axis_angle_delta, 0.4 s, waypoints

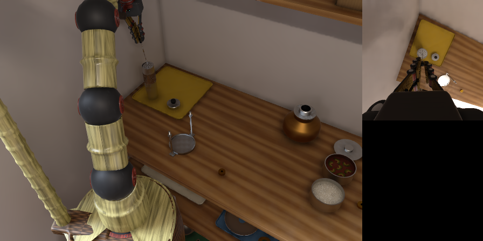R 721 106 356, 13 -6 -99, -1 -100 6, 9. Base. Camera -483 -343 1141, 68 17 -72, 18 -98 -7

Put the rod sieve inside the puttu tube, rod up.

position: 1.2 -0.5 -7.7; rotation: 0.42 0.90 0.10 4.5; gripper: 0.0
base: 0.0 0.0 0.0
